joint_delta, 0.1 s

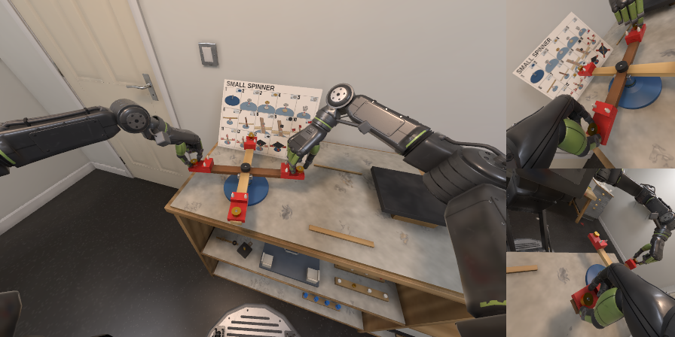R joints 89 30 -80 67 122 -93 -80, 508 -124 134, 0 0 -100, -50 87 0, 19, tips 15 23 124, 15 71 125, 6 44 74, -10 40 66, -22 39 59. L joints 109 58 -110 99 100 -48 -1, 528 229 131, 1 0 -100, -76 65 0, 10, tips 17 -29 125, 15 -63 126, 7 -45 63, -10 -43 56, -22 -42 51. Torso joints 375. Base. Head 3 44. Camera 106 6 508, 72 4 -69, 5 -100 0

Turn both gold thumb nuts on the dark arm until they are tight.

R500502501498499499500493t500505500i500496500m500500500r500500500l501500500 L506501494509477502542499t500501500i499499500m500500500r500500500l501500500 B500500500
